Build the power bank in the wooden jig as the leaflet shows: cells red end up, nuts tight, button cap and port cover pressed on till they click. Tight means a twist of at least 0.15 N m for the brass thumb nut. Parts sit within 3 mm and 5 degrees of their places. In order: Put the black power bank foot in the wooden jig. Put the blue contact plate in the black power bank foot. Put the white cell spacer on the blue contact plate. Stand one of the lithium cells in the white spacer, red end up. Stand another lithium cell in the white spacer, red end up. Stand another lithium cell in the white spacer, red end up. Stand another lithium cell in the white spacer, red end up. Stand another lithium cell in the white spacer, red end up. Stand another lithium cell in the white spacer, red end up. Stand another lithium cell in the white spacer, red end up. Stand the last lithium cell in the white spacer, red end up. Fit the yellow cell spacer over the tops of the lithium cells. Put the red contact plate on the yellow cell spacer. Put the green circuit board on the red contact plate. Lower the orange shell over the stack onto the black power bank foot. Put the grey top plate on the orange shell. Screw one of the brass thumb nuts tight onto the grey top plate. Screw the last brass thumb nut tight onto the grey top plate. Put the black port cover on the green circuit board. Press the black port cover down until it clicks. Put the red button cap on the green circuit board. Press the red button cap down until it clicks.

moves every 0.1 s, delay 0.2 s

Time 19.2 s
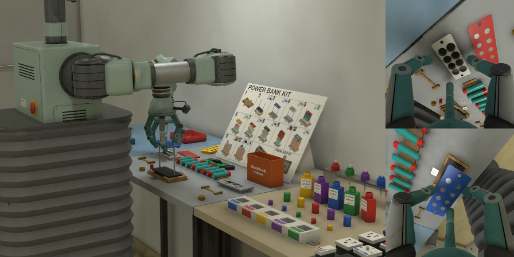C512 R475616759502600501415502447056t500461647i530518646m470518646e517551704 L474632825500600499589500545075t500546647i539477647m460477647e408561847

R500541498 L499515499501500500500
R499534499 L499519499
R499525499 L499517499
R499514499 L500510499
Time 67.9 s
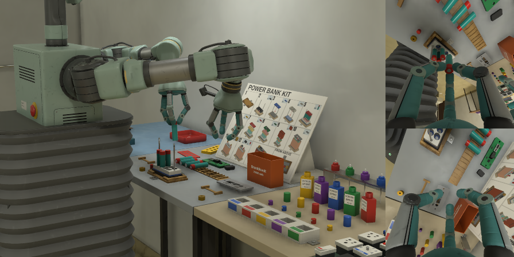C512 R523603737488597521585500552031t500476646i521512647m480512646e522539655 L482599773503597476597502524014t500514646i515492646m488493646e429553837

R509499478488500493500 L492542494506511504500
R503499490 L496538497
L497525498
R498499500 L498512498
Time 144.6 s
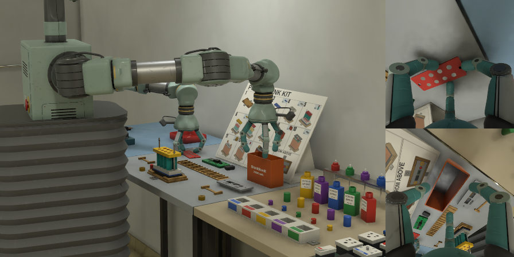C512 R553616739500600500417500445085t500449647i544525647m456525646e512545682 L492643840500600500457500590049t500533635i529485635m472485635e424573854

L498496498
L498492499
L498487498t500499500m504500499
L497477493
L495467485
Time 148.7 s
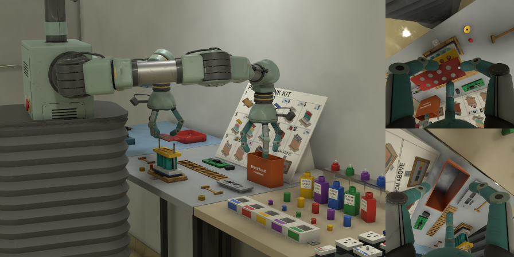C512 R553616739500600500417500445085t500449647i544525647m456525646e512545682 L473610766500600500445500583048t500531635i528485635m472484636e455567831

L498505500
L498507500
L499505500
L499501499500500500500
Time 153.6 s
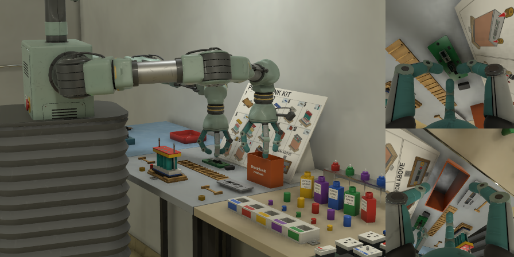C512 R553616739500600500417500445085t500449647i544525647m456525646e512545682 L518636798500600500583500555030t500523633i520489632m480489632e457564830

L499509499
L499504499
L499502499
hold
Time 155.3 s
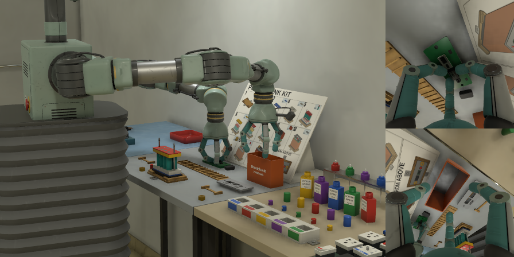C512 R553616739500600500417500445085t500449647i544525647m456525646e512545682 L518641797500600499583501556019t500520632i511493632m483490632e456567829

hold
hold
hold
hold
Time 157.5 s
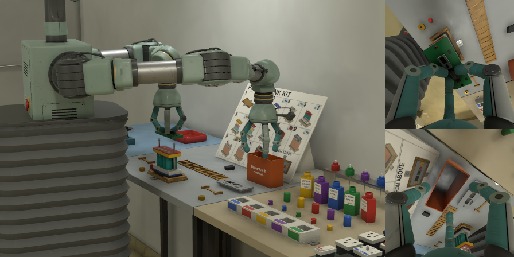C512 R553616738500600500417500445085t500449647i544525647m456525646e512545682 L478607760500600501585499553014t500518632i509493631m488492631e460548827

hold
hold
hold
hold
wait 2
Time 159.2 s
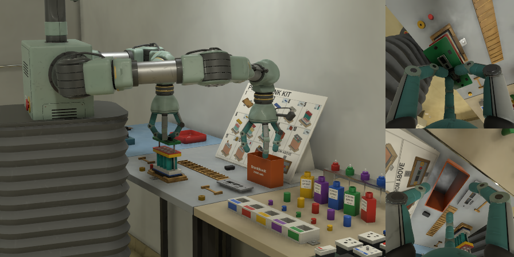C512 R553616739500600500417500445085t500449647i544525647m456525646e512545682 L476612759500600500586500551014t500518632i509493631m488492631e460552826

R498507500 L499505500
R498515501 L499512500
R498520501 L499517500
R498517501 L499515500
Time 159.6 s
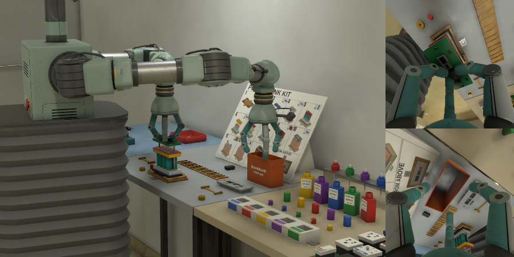C512 R553618739500600500417500445085t500449647i544525647m456525646e512547682 L476614759500600500586500551014t500518632i509493631m487492631e460554826

R498510500500500499500
L498503500
hold
hold
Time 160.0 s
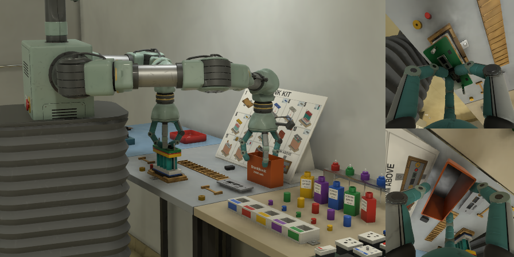C512 R553623739500600500417500445085t500449647i544525647m456525646e512550683 L476619759500600500586500551014t500518632i509493631m487492631e460557826

hold
R499499500t500508498i493496497m507496497 Lt500498499i500502500m499502500
Rt500512494i490494493m511494493 Lt500500501i499500500m501500500
Rt500512492i489494492m511494492 Lt500502500i501499500m499499500
Rt500505497i498499500 Lt500503500i503499500m497498500
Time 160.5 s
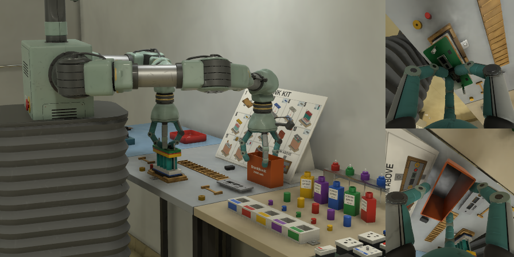C512 R553623739500600500416500445077t500453646i540523646m460523645e512550683 L476619759500600500586500551014t500519632i509493631m487492631e460557826

Rt500505501i497497501m502497501 Lt500504500i504498500m496498500
Rt500508502i494494501m505495502 Lt500505499i510496500m494497500
Rt500510500i492493498m506494501 Lt500502500i509496501m495498501
Rm506493499 Lm496498501
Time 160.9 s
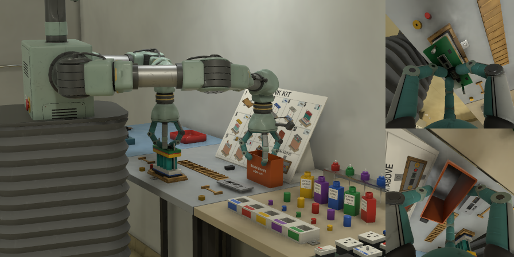C512 R553624739500600500417500445068t500456642i536522643m466522640e512550683 L476619759500600500586500551019t500522632i511492631m485491631e460557826

Li504499501
Ri496494499
hold
hold
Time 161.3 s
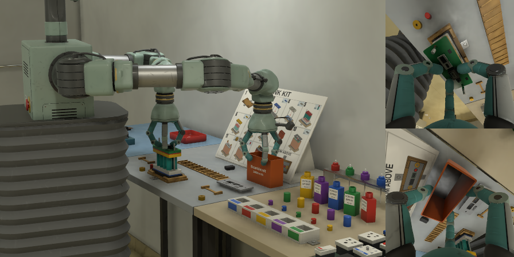C512 R553623739500600500417500445065t500456644i533521643m467521642e512550683 L476619759500600500586500551031t500524632i520488632m480488632e460557826

hold
Ri497493499m504493499
R498498500
R497497500
hold
Rm502493499
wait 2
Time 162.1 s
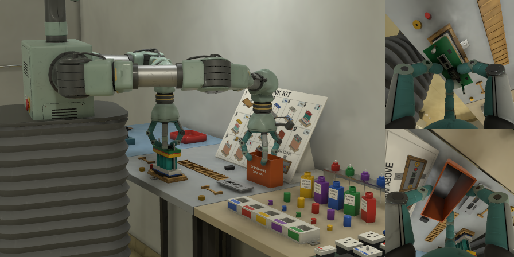C512 R553623739500600500417500445065t500456644i533520643m467521642e512550683 L476619759500600500586500551031t500524632i520488632m480488632e460557826

R496488501
R492477502
R481463504500501500500
R470455506 L498497500
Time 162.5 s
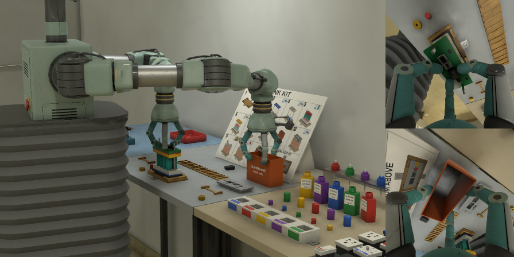C512 R552622739500600500417500445065t500456644i533520643m467520642e512548682 L476619759500600500586500551031t500524632i520488632m480488632e460557826

R460448509 L498490502
R454446511 L496481507
R448447512500501500500 L492474520
R444451513 L487471534
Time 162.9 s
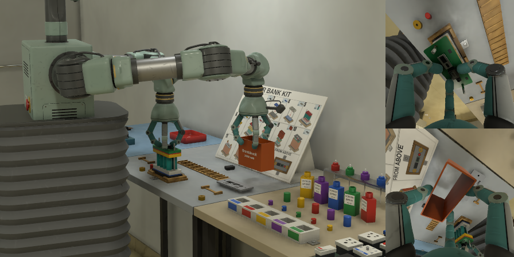C512 R544608741500600500416500446065t500456644i533520643m467520642e512539679 L476618759500600500586500551031t500524632i520488632m480488632e460556827

R439461515 L483471548
R434472517 L480474556
R429485518500501501500 L478481562
R428492518 L477487564
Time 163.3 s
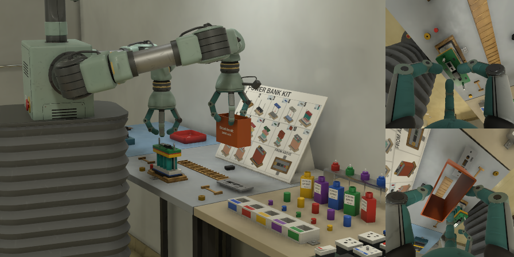C512 R525591746501600500416501446065t500456644i533520643m467520642e510528677 L473608769500600500586500551031t500524632i520488632m480488632e453549836

R427498517 L477494565
R429499516 L477497563
R433500515 L479499558
R441500513500501501500 L482499550
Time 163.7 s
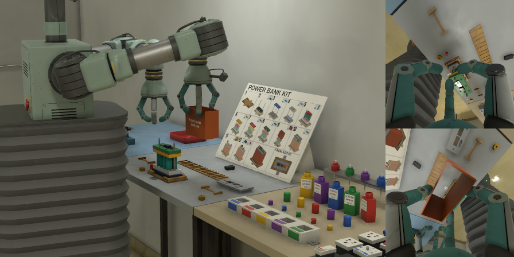C512 R500588752501600500415501447065t500456644i533520643m467520642e508525683 L465603792500600500586500551031t500524632i520488632m480488632e431545853

R455503510 L486499538
R470505506 L490499527
R485505502 L495498514
R494502499 L498498505
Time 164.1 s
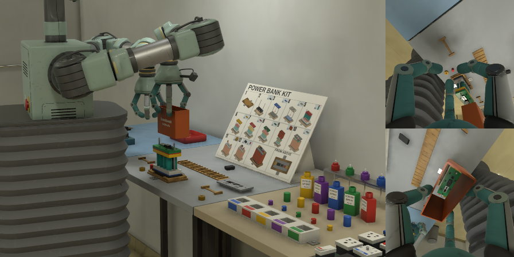C512 R478588758501600500415500448065t500456644i533520643m467520642e507526694 L458604811500600499586500551031t500524632i520488632m480488632e411544862

hold
L499499498500500500500
R499498499
hold
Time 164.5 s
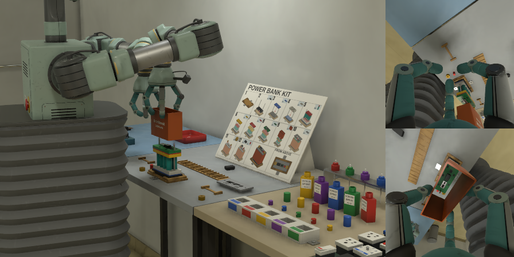C512 R475590759500600500415500448065t500456644i533520643m467520642e506527696 L457603815500600500586500551031t500524632i520488632m480488632e407544863

hold
hold
hold
hold
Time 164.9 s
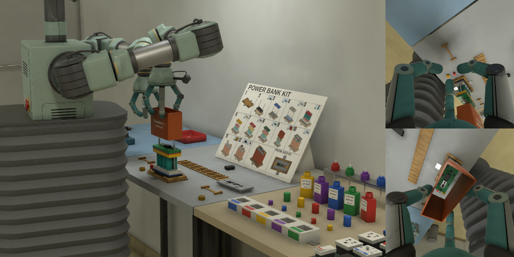C512 R475590759500600500415500448065t500456644i533520643m467520642e506527696 L457604815500600500586500551031t500524632i520488632m480488632e406544863

R499503500501500499500i498493499
R498507501
R497512500
R498512499
R499513498
R500514499500500499500
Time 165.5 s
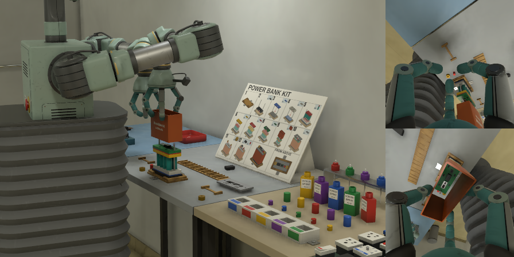C512 R474593759501600501415501448065t500456644i533520643m467520642e507529697 L457604815500600500586500551031t500524632i520488632m480488632e406545863

R499515499
R499513499
R499508499
hold
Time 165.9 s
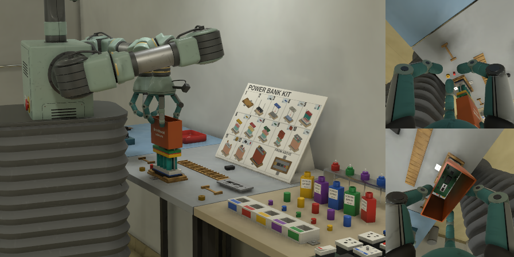C512 R474598759501600500415501448065t500456644i533520643m467520642e507532698 L457604815500600500586500551031t500524632i520488632m480488632e406544863

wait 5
R500499498
hold
hold
R499510498
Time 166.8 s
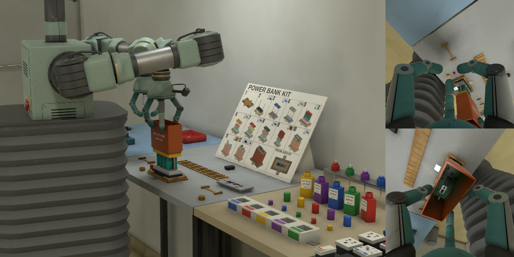C512 R474600759501600500415501448065t500456644i533520643m467520642e507533698 L457604815500600500586500551031t500524632i520488632m480488632e406544863

R499522498
R499535498
R500540499
R500537499
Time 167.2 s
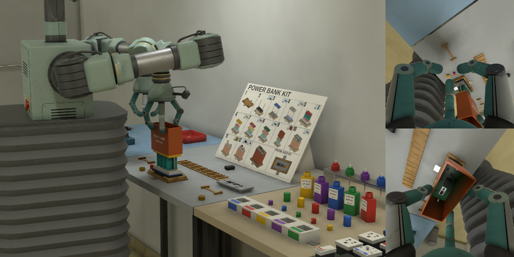C512 R474604759501600500415501448065t500456644i533520643m467520642e508536698 L457604815500600500586500551031t500524632i520488632m480488632e406544863

R500529499
R499515499
R499506499t500508498i498495499m502495499
Rt500503500i499499500m500498500
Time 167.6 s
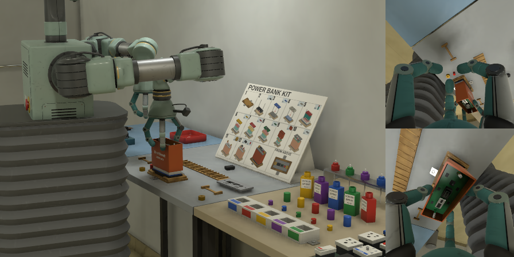C512 R475618759501600500415501448065t500456644i533520643m467520642e508546699 L457604815500600500586500551031t500524632i520488632m480488632e406544863

Rt500499501i501501501m499501501
Rt500498502i502501503m498501503
Rt500497502i503501504m497502504
Rt500496501i504502503m496502503
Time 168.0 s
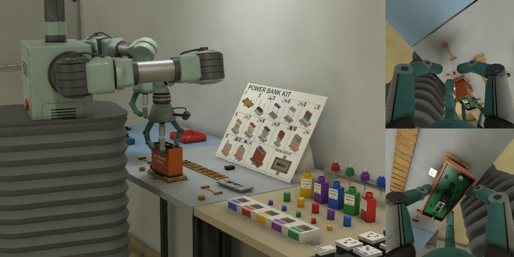C512 R474619759501600500415501448067t500454645i534520643m467520643e508547699 L457604815500600500586500551031t500524632i520488632m480488632e406544863

Rt500496500i509504501m492504502
Rm493503501
Rt500499500i505502500
hold
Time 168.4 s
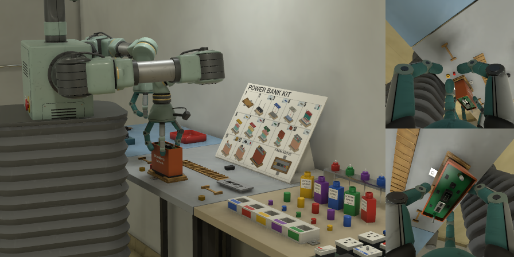C512 R474619759501600500415501448082t500449646i542524647m459525647e508546699 L457604815500600500586500551031t500524632i520488632m480488632e406545863

hold
Rm499500500
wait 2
R499488499
R500477497
R508470486500499500500
R518474472e507487466
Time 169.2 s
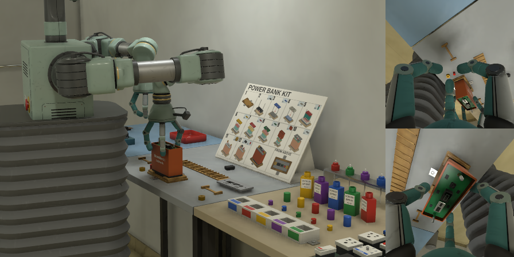C512 R474618759501600500415501448085t500449646i543525647m457525647e508546699 L457604815500600500586500551031t500524632i520488632m480488632e406545863

R531483456500498500500e510490445
R539492446 L500498498
R545497440500498500500
R547500441500498501500
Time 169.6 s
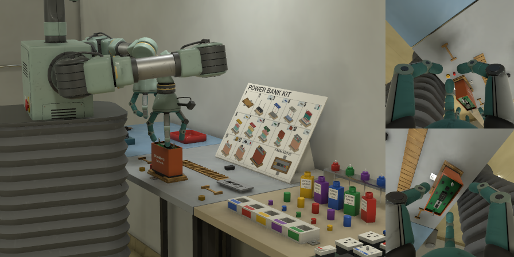C512 R480609752501600501415501447085t500449646i543525647m457525647e510540689 L457604815500600500586500551031t500524632i520488632m480488632e407545863

R552506451500497500500
R557515464499498500500
R560528478499498500500
R559537488499498500500
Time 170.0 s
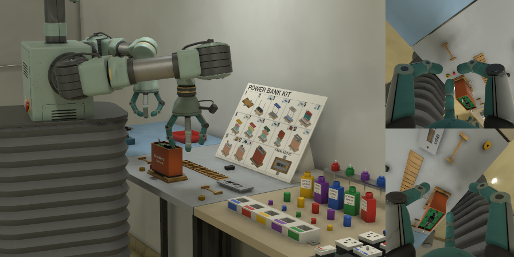C512 R497609731501600501417501445085t500449646i543525647m457525647e511539663 L457603815500600500586500551031t500524632i520488632m480488632e406545863

R554541494
R547539496500498499500
R534532498
R522524498
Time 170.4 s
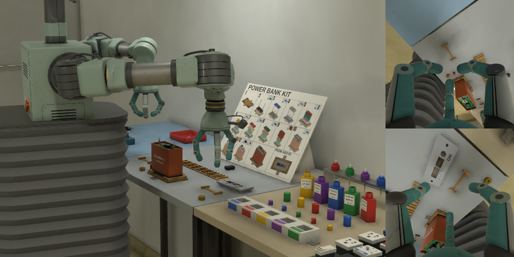C512 R518621726500600500418500442085t500449646i543525647m457525647e511545657 L457603815500600500586500551031t500524632i520488632m480488632e406545863

R510513499500499499500
hold
R500500500
hold
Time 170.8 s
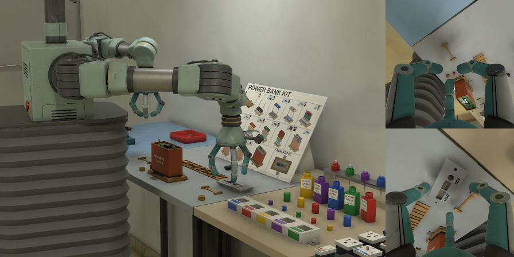C512 R528632725500600500419500441085t500449646i543525647m457525647e511552660 L457603815500600500586500551031t500524632i520488632m480488632e406545863

hold
R499507500
R499515500
R498520500
R499518500
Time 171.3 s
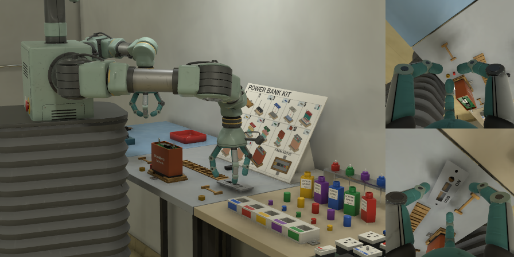C512 R529632725501600500419500441085t500449646i543525647m457525647e511552660 L457603815500600500586500551031t500524632i520488632m480488632e406545863

R499511500
hold
hold
hold
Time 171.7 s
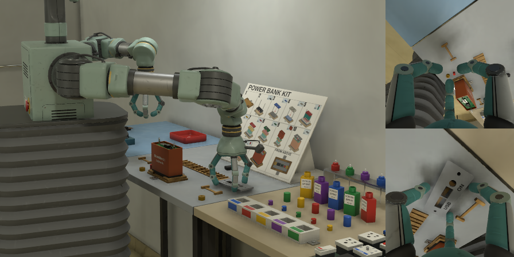C512 R528639726500600500419500441085t500449646i543525647m457525647e512556661 L457603815500600500586500551031t500524632i520488632m480488632e406545863

Rt500505500i496498500m504497500
hold
Rt500505500i496498500m504497500
Rt500505499i496497498m504498498
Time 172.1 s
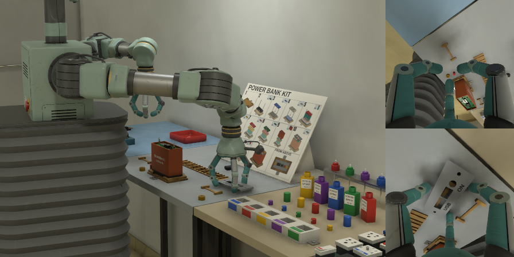C512 R528639726501600500419500441081t500451646i542524647m458524647e511557661 L457603815500600500586500551031t500524632i520488632m480488632e406545863

Rt500505497i496497497m504498496
Rt500501500i499499500m501499500
Rt500503501i496498501m504497501
Rt500506501i493496501m507495501
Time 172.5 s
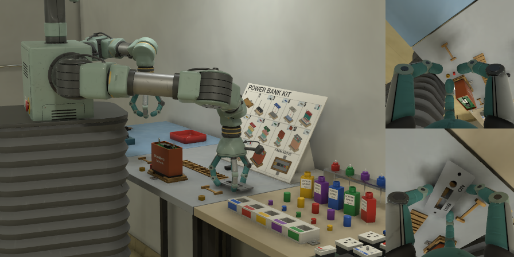C512 R528639726501600500419500441071t500456645i538522645m463522645e512557661 L457603815500600500586500551031t500524632i520488632m480488632e406545863

hold
Rt500509499i493494499m507495498
Rm505495498
Ri496495498
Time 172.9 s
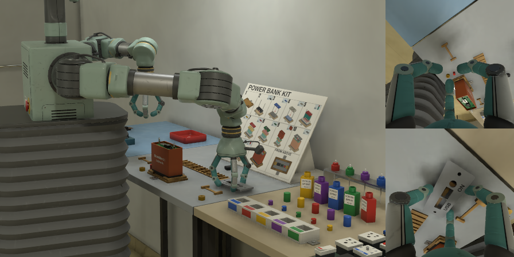C512 R528639726501600500419500441066t500456647i534521646m466521646e512556661 L457603815500600500586500551031t500524632i520488632m480488632e406545863

Ri497494498m503494498
hold
R498494499
R497484500t500508498m502494499
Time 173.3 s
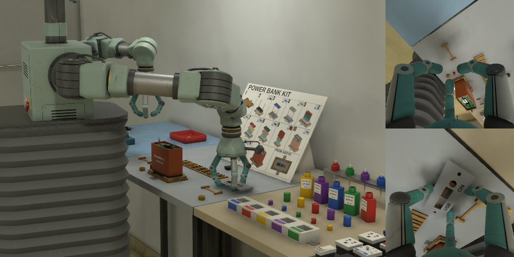C512 R528639726501600500419500441065t500456647i534521646m467521645e512556661 L457603815500600500586500551031t500524632i520488632m480488632e406545863

R491471504
R483460509500501500500
R474451515500502500500i498494500m501494500
R467446519
